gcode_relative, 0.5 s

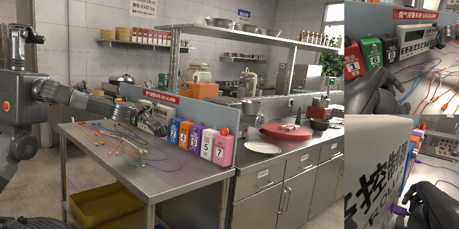R 561 -544 46, 42 -21 -88, -40 -92 3, 13, tips 16 27 106, 17 67 109, 6 44 66, -10 42 58, -22 41 53. L 575 -18 134, -47 -47 -74, -71 70 0, 13, tips 15 -27 124, 15 -66 125, 6 -44 74, -10 -41 66, -21 -39 59. Base. Camera -834 -1271 526, 88 42 -21, 44 -89 6

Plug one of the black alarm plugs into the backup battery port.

T1 G91 G1 X-40.8 Y46.0 Z41.0 A0.3 B-0.5 C15.2 S12.9
T1 M100 (index) -0.4 -1.1 -0.6
T1 M100 (middle) 0.0 -1.0 4.6
T1 M100 (ring) 0.1 -0.4 5.2
T1 M100 (little) 0.4 -1.5 4.5
T2 G91 G1 X0.0 Y0.0 Z0.0 A0.0 B0.0 C0.0 S13.3
